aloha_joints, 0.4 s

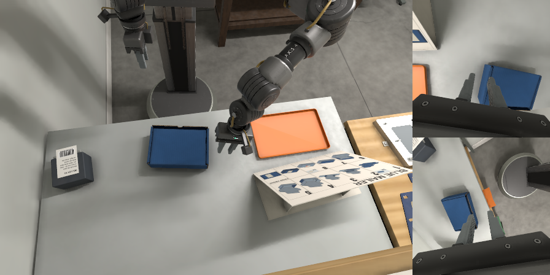R joints 121 7 -101 131 -69 12 126, 379 -61 333, 13 0 -99, -99 3 -13, 28. L joints 96 30 -114 87 -52 -1 -33, 633 210 181, 25 -18 -95, -4 -98 17, 28. Torso joints 823. Base. Camera 861 107 910, -35 5 -94, 2 100 4
[1.679, 0.517, -1.998, 1.526, -0.912, -0.013, -0.568, 0.25, 2.114, 0.122, -1.767, 2.291, -1.196, 0.212, 2.203, 0.25, 0.823, 0.000, 0.000, 0.000]

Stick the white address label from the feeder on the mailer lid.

[1.680, 0.513, -1.996, 1.525, -0.914, -0.013, -0.565, 0.25, 2.115, 0.126, -1.767, 2.294, -1.196, 0.212, 2.203, 0.25, 0.823, 0.000, 0.000, -0.137]
